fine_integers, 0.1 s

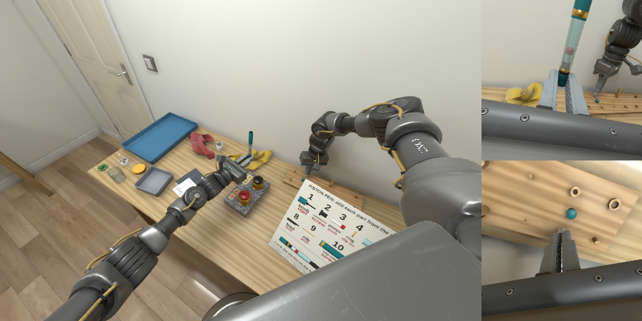R 535 -522 50, 0 0 -100, 35 93 0, 4. L 598 -237 194, 43 -90 0, -90 -43 0, 12. Base. Head -20 48. Camera 124 -27 749, 63 -23 -74, -34 -94 0
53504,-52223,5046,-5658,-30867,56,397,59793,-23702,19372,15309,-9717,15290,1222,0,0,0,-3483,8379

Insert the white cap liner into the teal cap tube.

53520,-52244,6315,-5646,-30871,66,35,59797,-23707,19373,15316,-9713,15290,34,8,0,-2,-3479,8379
